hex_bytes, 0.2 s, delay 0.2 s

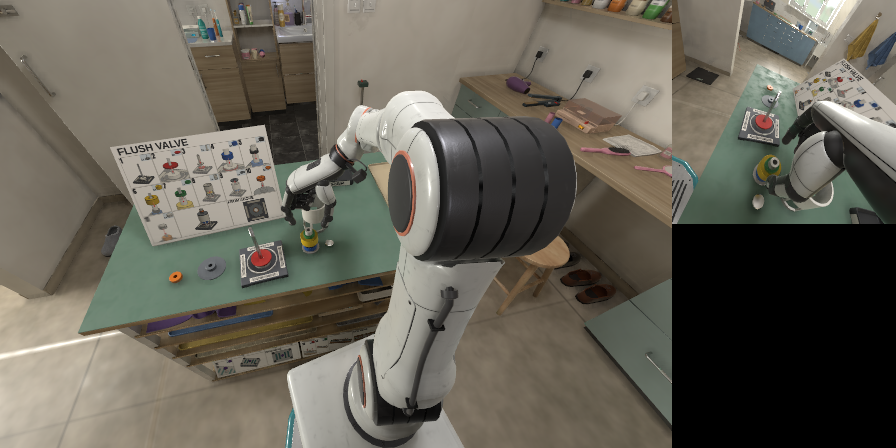R -77 525 481, -5 99 -13, -100 -5 6, 43, tips 21 22 177, 22 111 178, 9 62 105, -14 57 94, -30 55 84. Camera 647, 0 75 67, 100 0 0

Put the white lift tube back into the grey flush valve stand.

7F380086F800800800D298017FC8018007E6800800800800800800800800800800
